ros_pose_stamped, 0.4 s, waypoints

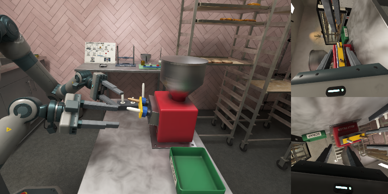R 594 -54 151, 94 25 -24, -13 90 41, 62. L 593 90 151, 74 -65 -18, -24 0 -97, 56. Base. Camera 662 -536 440, 7 91 -40, 100 -6 4
right_pose: {position: {x: 0.5936, y: -0.0537, z: 0.1508}, orientation: {x: 0.071, y: 0.785, z: 0.209, w: 0.579}}
right_gripper: {position: 0.0618}
left_pose: {position: {x: 0.5931, y: 0.0896, z: 0.1514}, orientation: {x: -0.374, y: 0.673, z: -0.601, w: 0.217}}
left_gripper: {position: 0.0559}
base: {forward: 0.0000, left: 0.0000, turn_left: 0.000}

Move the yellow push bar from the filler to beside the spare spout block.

right_pose: {position: {x: 0.5936, y: -0.0537, z: 0.1515}, orientation: {x: 0.070, y: 0.785, z: 0.209, w: 0.579}}
left_pose: {position: {x: 0.6163, y: 0.0820, z: 0.1457}, orientation: {x: -0.376, y: 0.673, z: -0.600, w: 0.216}}
base: {forward: -0.0001, left: 0.0002, turn_left: 0.000}
